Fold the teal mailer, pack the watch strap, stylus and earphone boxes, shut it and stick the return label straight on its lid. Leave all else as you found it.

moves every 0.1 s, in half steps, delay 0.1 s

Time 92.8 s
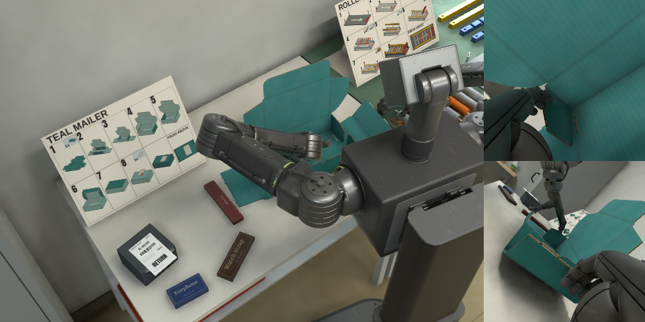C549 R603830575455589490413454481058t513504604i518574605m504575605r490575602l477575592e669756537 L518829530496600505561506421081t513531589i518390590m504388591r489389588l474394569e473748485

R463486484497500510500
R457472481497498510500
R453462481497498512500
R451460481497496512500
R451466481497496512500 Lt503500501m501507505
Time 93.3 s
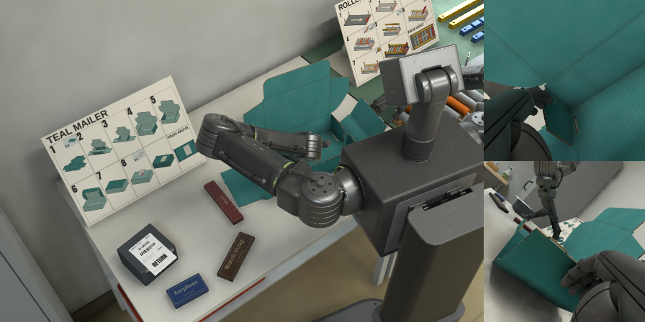C549 R595825572449585488417448481057t513504604i518574605m503574605r490575602l477575592e669756537 L518829530496600505561506421081t513531588i518390590m504388590r489389588l474394569e473748485

R453472481497496512500
R453478483497496512500
R455482483497498512500
R453486483497498512500 Lm501508505
R453490481497498514500
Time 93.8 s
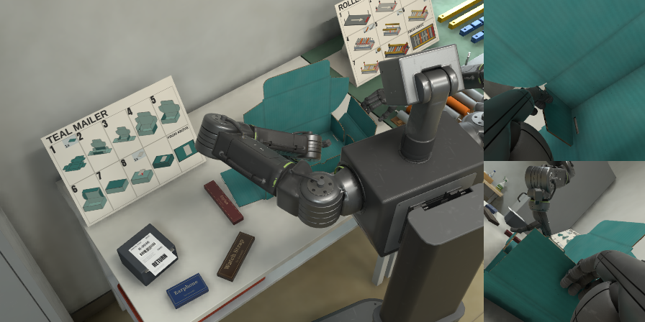C549 R587821569444581486421442480057t513504604i518574605m504574605r490575602l477575592e668756537 L518829530496600505561506421081t513531589i518390590m504388590r489389588l474394569e473748485

R453494483497496514500
R453496481497496512500
R453500483497496512500
R453502481495498512500
R453506483495498512500i500501501
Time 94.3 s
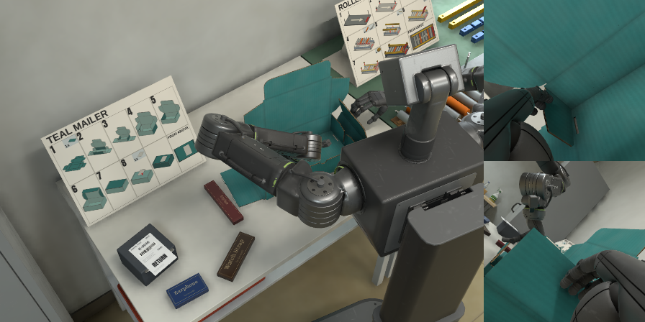C549 R579820566437576483427435480057t513504604i518574605m504574605r490575602l477575592e665759539 L518829530496600505561506421081t513531589i518390590m503390590r489389588l474394569e473748485

R455508483497498512500e473516510
R455510483497498510500e471516510
R457512481
R459512481
R459514483t500502500m500498500r500498500l500499500
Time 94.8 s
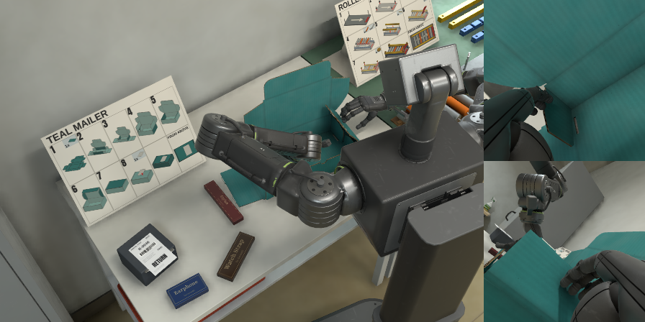C549 R569821562432571480432430480058t513504604i518576606m504574605r490575602l477575592e659763541 L518829530496600505561506421081t513531589i518390590m503390590r489389588l474394569e473748485

R459520485i500497499
R459526487
R468522492t500502500i500501500
Rt500500501i500499500l499504499
Lm502506505
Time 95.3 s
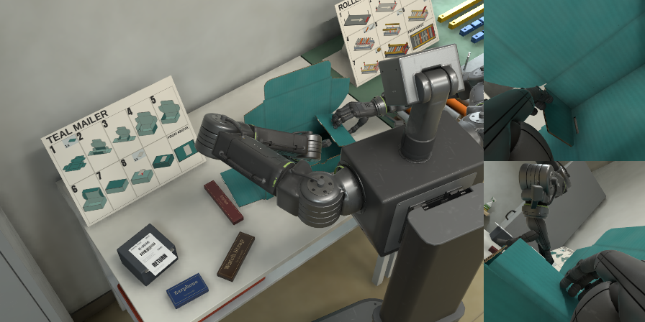C549 R563825560432571480432429480054t513507604i518574605m504572605r490573602l478572593e655766542 L518829530496600505561506421081t513531589i518390590m503390591r489389588l474394569e473748485

Ri500498500
Rl499500500
Ri500498500r500498500l500498500
R496502500500498498500t500506499i500495500m500498500r500494500l500493500
R494506500505496488500
R490510499508494476500t500506500i500496500r500495500 Lm501506505
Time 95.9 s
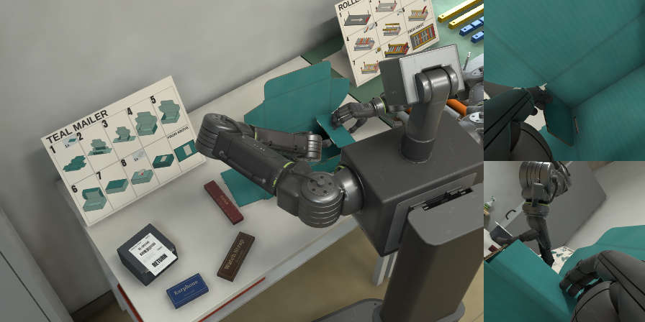C549 R563825560433571480432430480052t513507605i518571605m504572605r490569602l477570592e655767542 L518829530496600505561506421081t513531589i518390590m503390591r489389588l474394569e473748485

R488512499510492467500t500507500i500495500m500496500r500496500l500497500
R488514497513490463500t500507500i500494500m500496500 Lt502500500
R488518497513492461500r500499500 Lt502500499
R488520497515496459500r500499500 Lm502506504
R488520497515498459500t499504500r500499500
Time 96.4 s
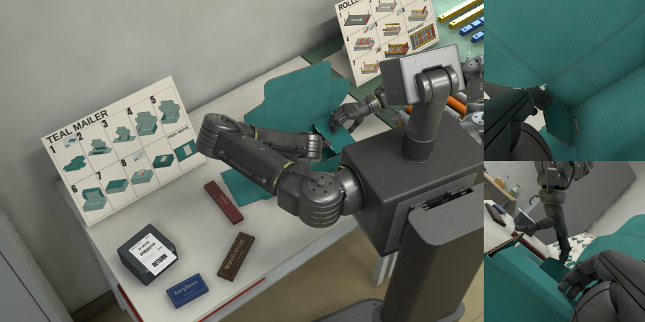C549 R562828560450585482420447472044t513511604i518567605m503568605r490565602l477566592e651760545 L518829530496600505561506421081t513531588i518390590m503389591r489389588l474394569e473748485

R488520497515500459500i500499500r500498500 Lt503500500
R490520497515500459500t500507499i500497500m500496500l500497500
R492520497515500461500l500496500 Lm502505504
R494520498513500461500i500497500r500498500 Lt504500500
R496520498513500461500e443446512
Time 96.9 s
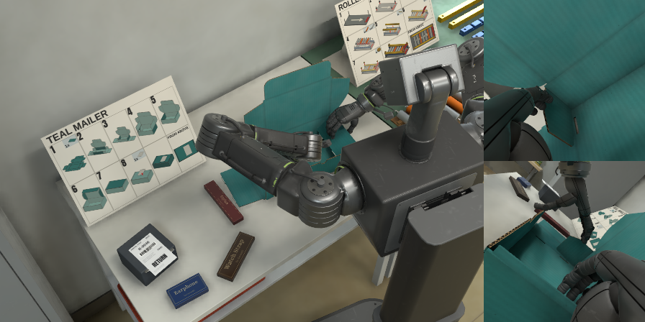C549 R561831559474596491409472468038t512513604i518564605m504565605r490564602l477563592e644750548 L518829530496600505561506421081t513531588i518390590m503390591r489389588l474394569e473748485

R496520500512500465500t501508500i500496500m500497500r500498500l500498500e441456510 Lt503500501
R498518500512500467500t501509500r500498500l500498500e447462507 Lt503500501
R498516500510500471500t501510499i500496499m500497500r500497500l500497500e448466505
R500518500510500471500t501512498i500495499m500496500r500498500l500497500e450472503
R502518502510500469500t501513498i500495499m500496500l500497500e440472502
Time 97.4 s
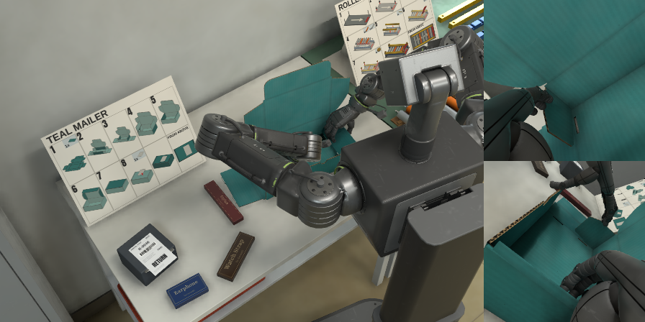C549 R562835560496600498406495467030t513517604i518559605m504561605r490561602l477560592e634741550 L518829530496600505561506421081t513531589i518390590m503389591r489389588l474394569e473748485

R504520502512500469500t501513498i500495500m500496500r500498500e438472500
R504516504507498478500t502513497i500495499m500496499l500497500e464488500 Lt502500500
R506510504503496492500t502514497i500494499m500495499r500498500l500497500e500508500
R508508507498494506500t502514496i500493499m500495499r500498500l500497500e528532502
R510508507495494512500t501515496r500498499e544540501 Lm501505504
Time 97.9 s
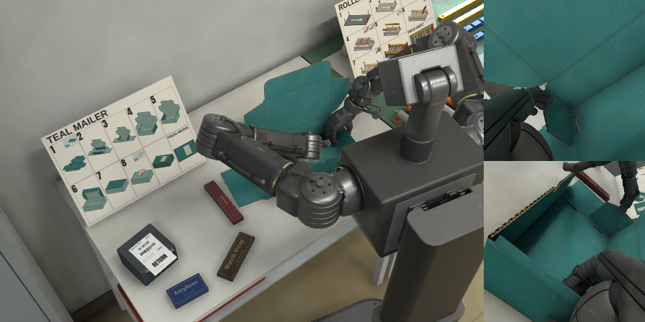C549 R563837560510599503407510466019t513523603i518555604m504556604r490558602l477555592e626737550 L518829530496600505561506421081t514531589i518390590m504389591r489389588l474394569e473748485

R510508507493494516500t501515496i499492498m500494499r500498499l500498500e548548501
R509506509495494516500t501515495i499490497m500493498r500498500e546546497
Rt501516495i499488496m500492497r500498500l500498500e538538497
R506506506t501516495i500487496m500491497 L500510502
Rt500516495i500486496r500497499l501497499 L500498502e504486504
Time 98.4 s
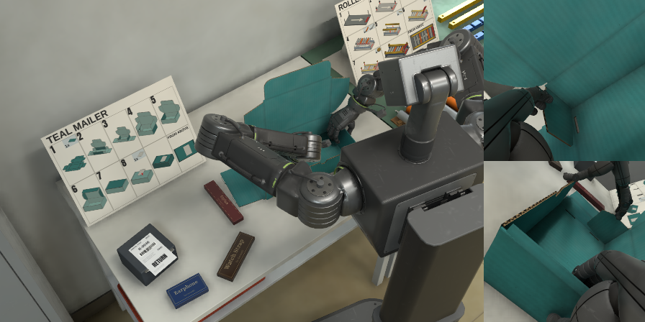C549 R564837561501600501408501462014t514528602i517554605m503555605r490556602l476554592e634744550 L518829530496600505561506421081t514531589i518390590m503389591r489389588l474394569e473748485

Rt500517494i500485495m500490496r500496499 L500484502e505466508
Rt500518494i499485495 L500470502m501505503e511446511
R504504502t501519493i499485495m501490497 L504458502t499500500e515430513
Rt501520492i499485494m501490496 L522446507t498500500m499498498e534418526
Rt501521491i499484494r500497500 L541442513498502500500t498497503i500504503m499502502r500503502l501503503e554412538
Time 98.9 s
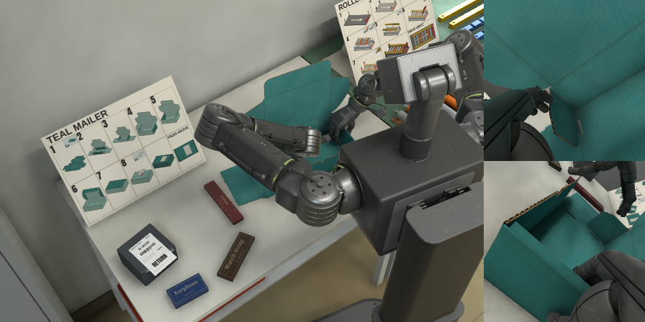C549 R564837562500600500408501461011t514529603i518552605m503553605r489554601l477552591e636745550 L518825531498600503561504421081t514531589i518390590m504394594r489389588l474394569e474742486

L565440520498512498500t499492507i500509507m499508506r500509507l502507508e558424538
Rt501523490i498483493m500490495r501497499 L583444524498522496500t499488509i500513509m500511508r500512509l502509510e552442532
Rm500489495r501495499 L595452524499532492500i500512509m500512508r500512508l501508508e542462525
L601460525499536490500t500494504i500512507m500512506r500512507l501510508e542476525
Rt502524489i500482492l500498500 L604470527499538488500t500496502i500513506m500512504r500511505l500510507e544490527
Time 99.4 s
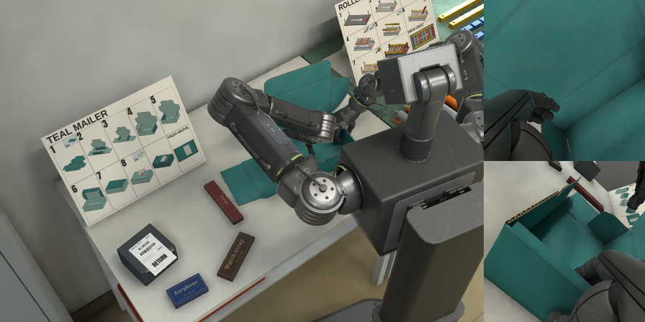C549 R564837562500600500408500461009t513530602i516552605m503553605r490553602l477552591e636745550 L531814535501600503552502415081t512520598i518403600m504405603r490403598l476405580e484729492

L608480529501538488500t500496503i500515504m500511502r500511503l500510506e544496529
Rt502526487i500481491m501489494r500495498 L610492529501538488500t500494503i500510502m500511500r500510502l500509505e542514531
L610500531501538488500t500493503i500508500m500512500r500511501e536538530
Rt503527486i501480491m501488494r500494498l501497499 L608510531499540488500t500490503i500510500m500512500r500513500e528558528
L606520531499540488500t500489502i500512500m500512500r500512500e524576526
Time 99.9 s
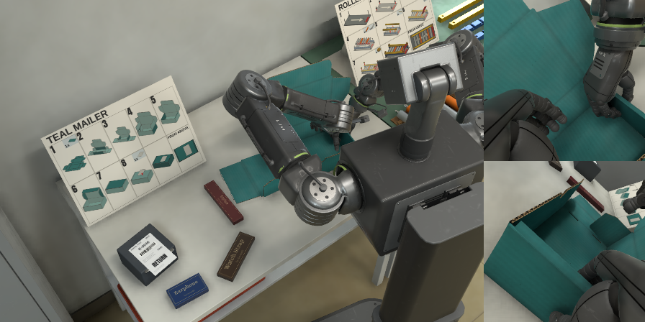C549 R564837562500600500408500461008t512531602i514551604m503552604r489552602l476551592e636745550 L552812541508600501529498404076t513511603i517422605m504424605r490420602l476418589e492728498

Rt504528485i503479490l500498500 L600532533501540488500i500513500m500512500r500512500l500505502e532574526
L594540530501540488500t500490500i500512500m500512500r500512500l501510503
Rt504529484i502479490m501488494r501495498l500498500 L567534522501530490500t500488500i500512500m500512500r500512500l501515502
L539522511t500488500i500512500m500512500r500512500l500515501
Lt500488500i500511500m500505500r500511500l500512500
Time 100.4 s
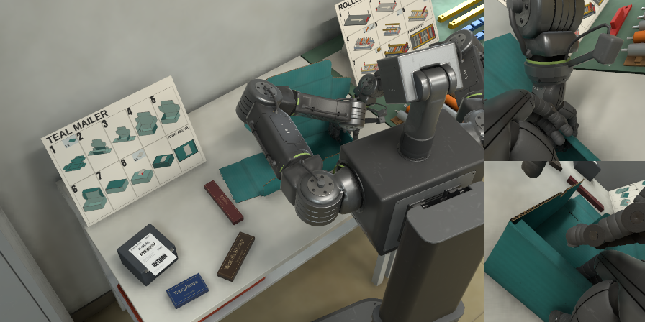C549 R565838562500600500408500461006t513532602i517550604m502551604r489551601l476550592e636745550 L570817547514599497505496400039t513494604i517441605m504443605r490440602l477432592e499740503

Lt500488500i500506500m500505500r500505500l500512500
Lt500488500i500503500r500504500l500510500
Rt503528485l500498499 Lt500488500l500505500
Lt500496500i500501500l500503500
Lt501490497i500507498m500504499
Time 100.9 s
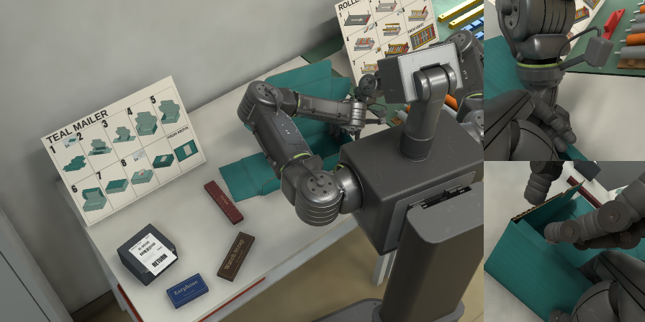C549 R564838562500600500408500461006t513532602i517550604m502551604r490551601l476550591e636745550 L572818547516599497503496400014t513477605i517450606m504450605r490449602l477447592e500742503

Lt500498500i500501500m499500500
L498498496t500496499i500501499m500501499
Rt502527486l500497500 Lt501487496i500505498m500503499
Lt500499501i500498501m500499501
Lt500495499i500502500m500501500
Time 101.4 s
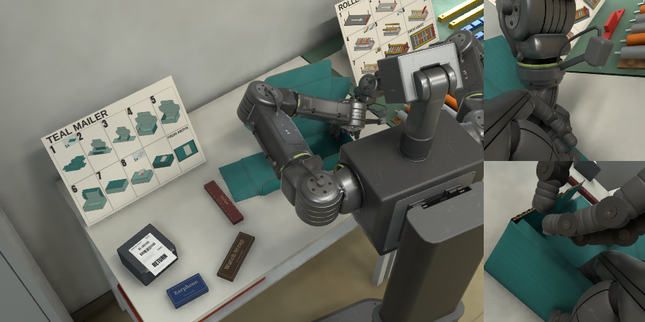C549 R564838562500600500408500461006t513532602i517550604m502550604r490551601l476549592e636745550 L572818547516599497503496400000t513466602i518455604m503453604r490449602l477448592e500742503

Rl500499500 Lt499506502i500495501m500497500
Lm500498500
hold
L498506498500502500500
L494518500502508500500
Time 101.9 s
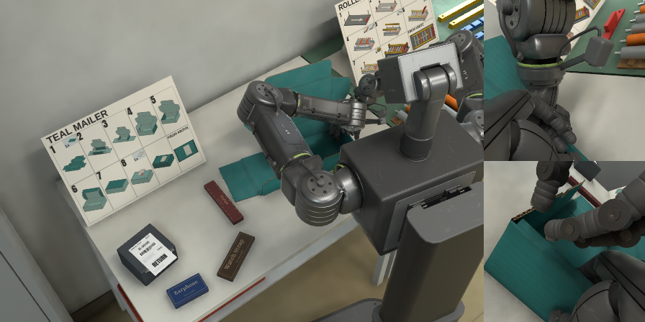C549 R564838562500600500408500461005t513532602i517550604m502550604r490551601l476550592e636745550 L572818547516599497503496400009t512471604i518450605m503450605r490449602l477448592e500742503

L492528499502510500500
Rt501526487r500495498 L494530500
L496530500e490534495
L498528498e492540495
L498526496e494540496
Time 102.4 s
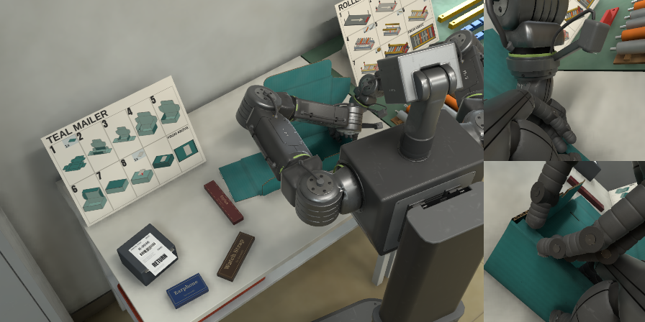C549 R565838562500600501408501462004t513533602i517549604m502550604r489550601l476549592e636745550 L571822548515599497498497400008t512472604i518450605m503451603r490449602l477448592e499745503

R498504496 Lt500499500m500497502e494534496
R498506498t501513495i500490496m501495497r500498499 Lt501492498i500504499m500499501
Rt501500500i500501500m500500501r501500500l501500500 Lt502484494i500508497m500501500
Rt500499500m500501500r500501500l500501500 Lt503477490i499512495m500504499
Rt500499500i500502500m500502500r500502500l500502500 Lm500503500
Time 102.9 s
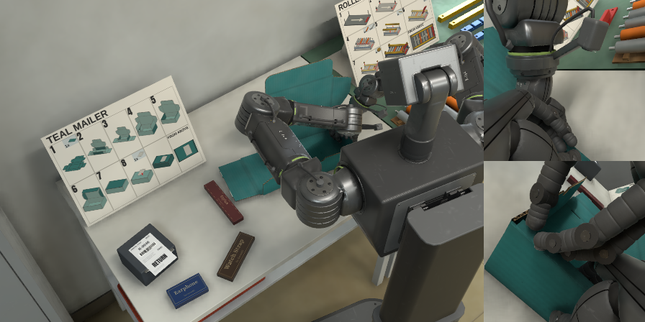C549 R565838562500600501408501462006t512531602i517549604m502550604r490550601l476549592e636746550 L571823547516599497498497400001t515467602i518456603m504452603r490449602l477448592e497749502

Rt500500499i500503500m500503499r499503500l500503500 Lt500484493i500506498
Rt501500499i500503500m500503500r500504500l500504500 Lt500486494i500505498
Rt501494501i500507501m500507501r500506501l500507500 Lt500488495i500504498
Rt501492502i500508501m501507502r500506501l500508500 Lt499491497i499503499m500500501
Rt501492502i501507501r500504501l500507500 Lt499494499i499502500m500499501
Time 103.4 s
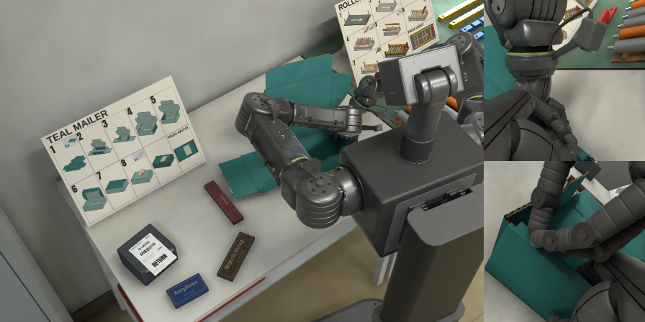C549 R564838561500600501408500462018t513526603i517556605m502556604r489556602l476556592e636747550 L571823547516599497498497400000t515463601i518456603m504454603r490449602l477448592e497749502

Rt500496501 Lt499496499i500501500m500498501
Ri500499500 Lt499497500
Ri500498500m500499500r500501500 Lt498500501i500499501m500498501
L498520502t498501501i500499501
R500500500 L498526500t498502501i500499501m500498501
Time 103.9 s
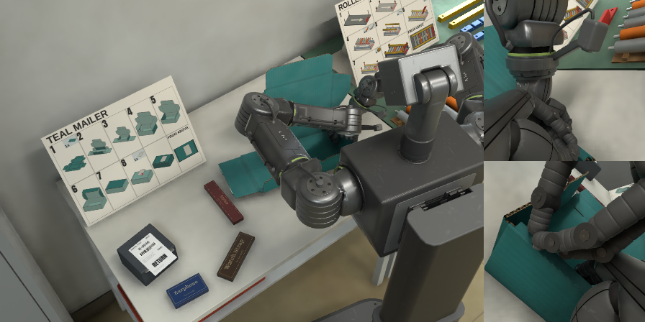C549 R564838562500600500408500462027t513520604i518560605m503559605r489559602l476561592e636747550 L571823547516599497498497400000t515464602i518455604m504453604r490449602l477448592e497749502

L498530500t498503502i500498501
Lt497504502i500497501
L498510500
L498476500m500498501e496476500
R513500509 L486452495t497505502e484458495
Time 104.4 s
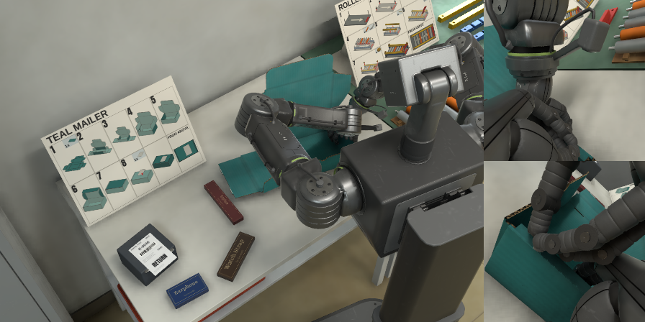C549 R564838561500600500408500462027t513520604i518559605m503559605r489559602l476561592e636747550 L571823547516599497498497400000t515464602i518454604m504453604r490449602l477448592e497749502

R537496518e536512494 L467436486i500498500e465448484
R561494524e557518490 L457440477500500500500t499504501i500498501m500499501e453452477
R574492529500502500500i500499500 L465460478
R566472526500504500500 Lm500499500
R541436519498508502500
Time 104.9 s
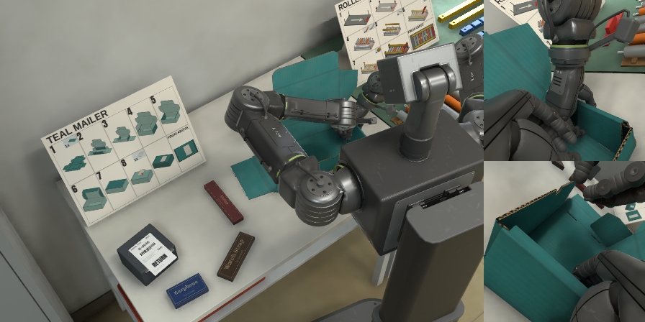C549 R574837566500600500407500462028t513519604i518559606m503560606r489560602l476561592e645748548 L565814545516599497498497400008t512471604i518450606m504450605r490449602l477448592e491741499

R514400507498510504500t500501501e551456485
R496376498498512506500e545444485
R490388493498510504500t500502500m501499499
R494424494t500503499
Rt500503499
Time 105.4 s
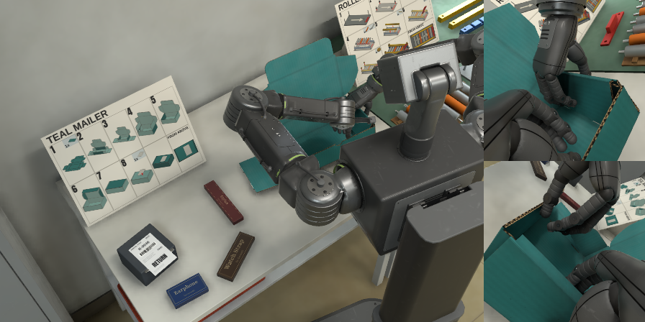C549 R575820567497600499405497468028t512518605i518559606m504559605r489560602l476561592e653740546 L565814545516599496498497400008t512471604i518450606m504450605r490449602l477448592e491741499

R498486498
Rt500499500m499500501
Rt500499500
hold
hold
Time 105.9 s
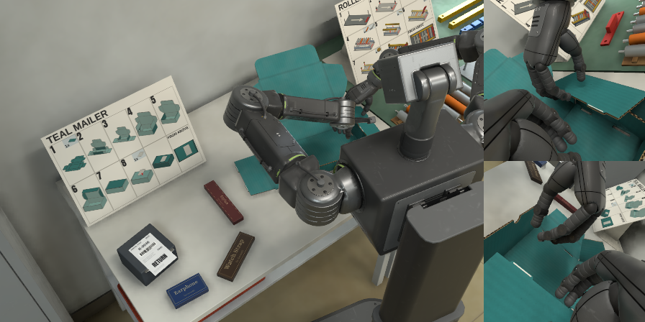C549 R575817567497600499405497469026t512520604i518559605m503559605r489559602l476561592e654738545 L565814545516599496498497400008t512471604i518450606m504450605r490449602l477448592e491741499

hold
R500498494
hold
hold
hold
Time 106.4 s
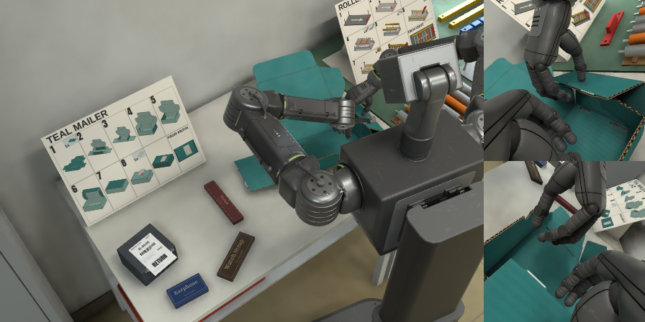C549 R575817567497600499405497469026t512520604i518559605m503559606r489559602l476561592e654737545 L565814545516599496498497400008t512471604i518450606m504450605r490449602l477448592e491741499

R498498496
hold
hold
hold
R500488496t500495500i500505500m500505500r500505500l500505500 L460488499500492502500t500505500i500495499m500496500r500496500l500495500
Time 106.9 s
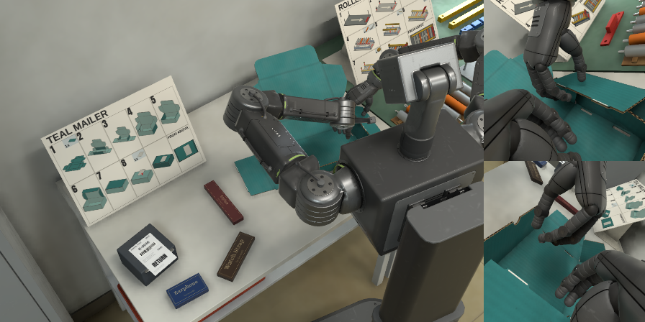C549 R575817567497600499405497469026t512520604i518559605m503559606r489559602l476561592e654737545 L565814545516599496498497400008t512471604i518450606m504450605r490449602l477448592e491741499

R500478496t500489500i500511500m500511500r500510500l501509500 L420478503498484506500t500510500i500490499m500490500r500491500l500492500
R498468496t500485500i500515500m500515500r501513500l500514499 L383472510497478508500t500515500i500485500m500485500r500486500l500488500e439466456
R496466496500502504500t500489500r500511500l500510499e512496495 L369474515497474510500t500517500i500483500m500484500r500484500l500483500e439466452
R492470495497506516500r500506500e527520490 L364484521497474510500t500518500i500482500m500482500r500482500l500482499e447472454
R488476493492512530500e541540485 L366494529497474512500t500519500i500482500m500482500r500483500l500483496
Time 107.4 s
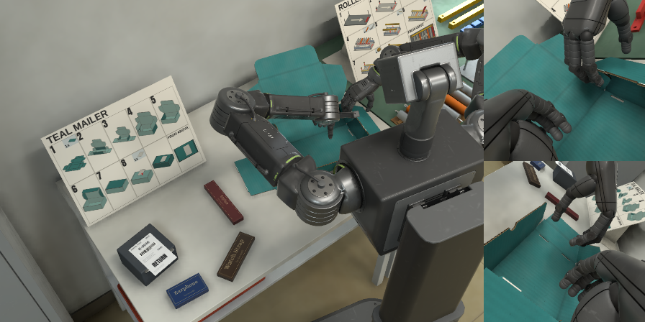C549 R575812567496600499405496469055t512506604i518574606m503574606r489574602l477576591e655735545 L548810547512599497510496401043t512488605i518433605m503433605r490433603l476430592e483737493

R485480491489516539500 L369508535497474512500t501518499i500486500m500482500r500483499l500487495
R483484489487518545500 L373522542497472512500t501518496i500483496m500483498r500484497l500486492
R481488487489518547500 L385544544495468514500t500517493i500483493m500483494r500485496l500485490
R479492485489520547500 L401562544495468514500t500517491i500481489m500483490r500481491l499485488
R477496484491522547500 L432554532497476510500t498517489i500483488m500485490r500483490l498486487
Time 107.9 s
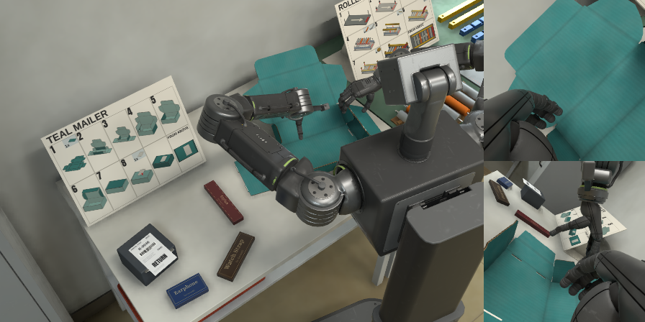C549 R571809565470595493407470480057t512504604i518574606m503575606r489574602l477576591e663744541 L523814554506600496528494404081t513516600i518405601m503404602r489406599l477407582e476736487

R475500482493524548500 L463534518499486508500t500512490i500488491m500488491r500489492l498491491
R471506478495526546500 Lr500493494l499495494
R468514476497532542500 L496504500r500496496
R462524471500538528500
R458536471501542512500 Ll500499499
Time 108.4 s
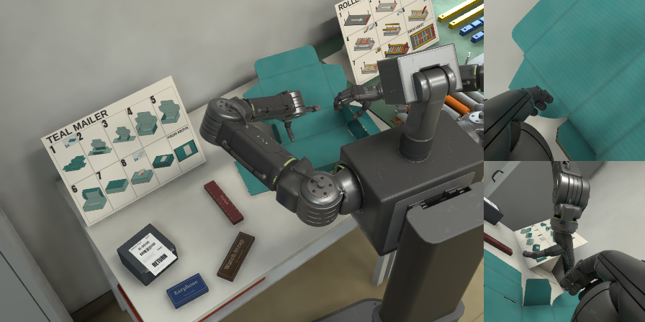C549 R564810561441581499419441499057t512504604i518574606m503575606r489574602l477576591e670761535 L517820558502600495537495407081t513531589i518390590m503390591r489389588l474395570e477741488

R458542471499542492500
R462544473498536476500
R467540480494532464500
R475538484493526457500
R481536489491524453500e420418559
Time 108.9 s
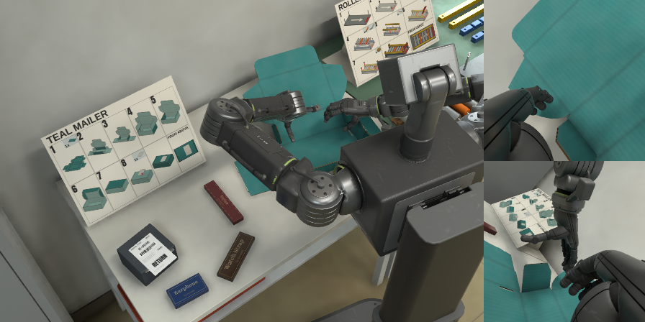C549 R557818557453588509414453520057t512504604i518574606m503575606r489574602l477576591e664760539 L517820558502600495537495407081t513531589i518390590m503390591r489389587l474394569e477741489

R487536491489522451500
R490536495487520449500
R492536495487518449500
R494536500485518449500
R494538500485516453500e392440525
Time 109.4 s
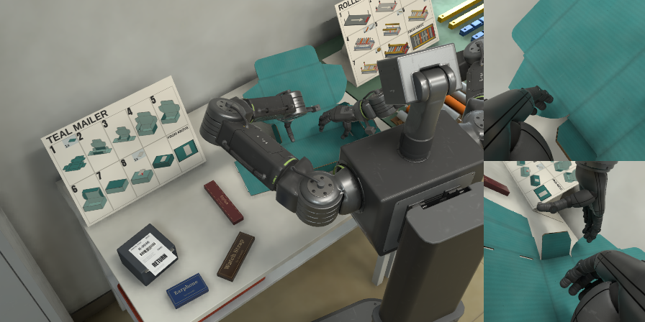C549 R555825556481598506408480533057t512504604i518574606m503575606r489575602l477576591e650748547 L517820558502600495537495407081t513531589i518390590m503390591r489389587l474394569e477741489

R496546500488512465500e425484515
R498554498e453522509 Le506496504
R500562498
R500564496
R500566498
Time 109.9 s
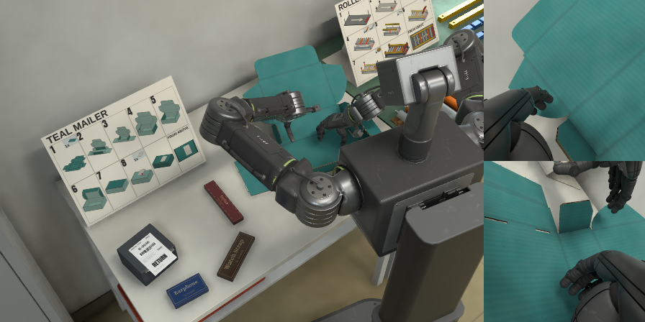C549 R555836556500600500408500540057t512504604i518574606m503575606r489575602l477576591e636747550 L517820558502600495536495407081t513531589i518390590m503390591r489389587l474394569e477740489

R500562496
R500544496
hold
hold
hold
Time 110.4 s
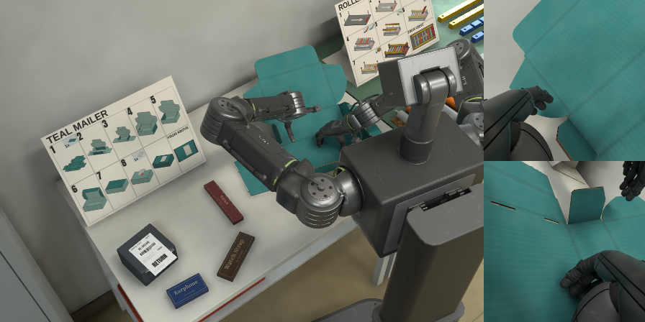C549 R555842556499600501408499540057t512504604i517574605m502574605r489575602l477576591e636752550 L517819557502600496537495407081t513531589i518390590m503390591r489389587l474394569e478740489

Rm501501501
Rt502501501
Rt502501501m502501501
hold
Rm502502501 L500498502
L500498504
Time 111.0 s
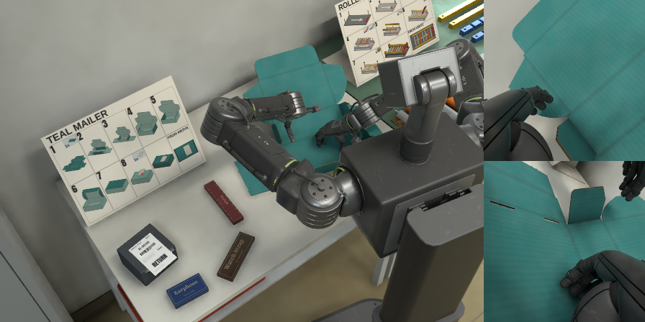C549 R555842556500600501408499540057t512504604i518574605m503574605r489575602l477576591e635752550 L517820558502600495537495407081t513531589i518390590m503390591r489389587l474394569e478740489

hold
hold
Rt502501501
L500500500
hold
Rm501502501
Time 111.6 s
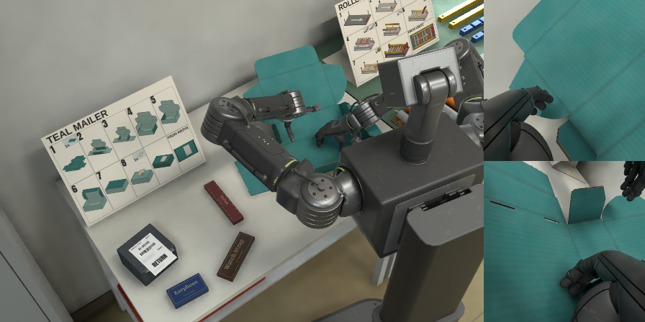C549 R555842556500600500408500540057t512504605i518574605m504574605r489575602l477576591e635752550 L517819558502600495537495407081t513531589i518390590m503390591r489389587l474394569e478740489

Rt502500500m500501501 L502512496
Rt501506500i500496500m500499500 L503532490
Rt501512500i500493500m500497500 L505544486500500498500
Rt501515499i500492500m500496500 L505544484
Rt501512500i500494500m500497500 L505534482
Rt501509500i500495500m500498500 L507522480
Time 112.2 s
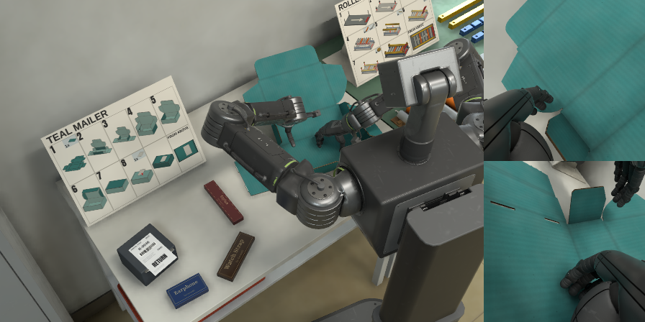C549 R555842556500600500408500540057t512504605i517574605m503573605r489575602l477576591e635752550 L517825556502600495537495407081t513531589i518390590m503390591r489389587l474394569e478744489

Rt501507500i500496500m500499500 L510510477
Rt502505500i501497500 L510500473
Rt501504501i501498501m500500501 L514494465e491490491
R504522498 L517492459e494488494
Rt501503501m500501501 L519494453498500500500
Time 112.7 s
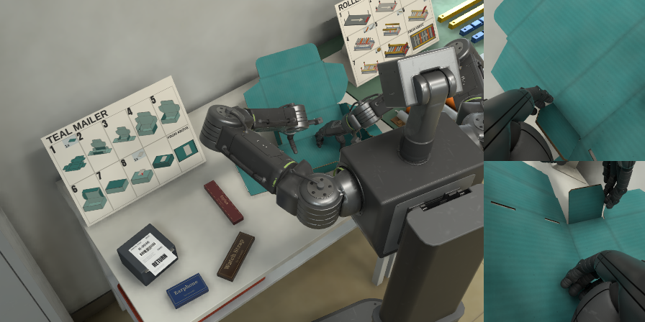C549 R555842556500600500408500540057t511504604i517574605m503573604r489575602l477576591e635752550 L519827552502600496537495407081t513531589i518390590m503387589r489389587l474394569e476745488

Ri501499500 L519498449496500500500m500503502
Rt501505500i501498500 L520502447494500498500
Rt502508500i500496500m500499500 L520506447m500504503
L519512449m500505504
Rt501506500i500497500m500500501 L519518451m500506504
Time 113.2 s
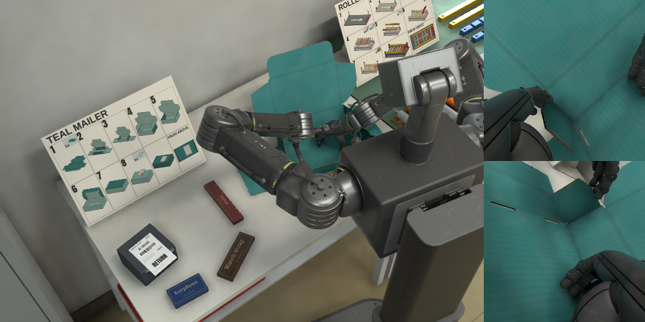C549 R555842556500600500408500540057t511504604i517574605m503573605r489575602l477576591e635752550 L523826542503600495537495407081t513531589i518390590m503386589r489389587l474394569e474744486

Rt501505500i501498500 L517522459500500502500m500507504
Rt501504500 L512524469504500502500
Rt501503500i501499500m500501500 L507522478508500505500m500508505e504514504
Rm500501501 L505520488512500505500
Rt501503501 L504516496510496505500m500508505
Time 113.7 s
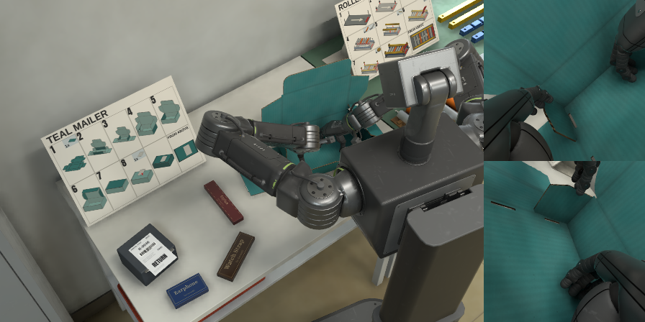C549 R555842556499600501408499540057t511504604i517574605m503573604r489575602l477576591e635752550 L526828535501600498537498407081t513531589i518390590m503387589r489389587l474394569e474747485

L508514505506486502500m500509505
Rt501502501 L511512513504478500500
L513512517502470500500m500509504e534518530
L515512519500468500500t504500501e542506537
L515512521500466500500t506500501e551494544
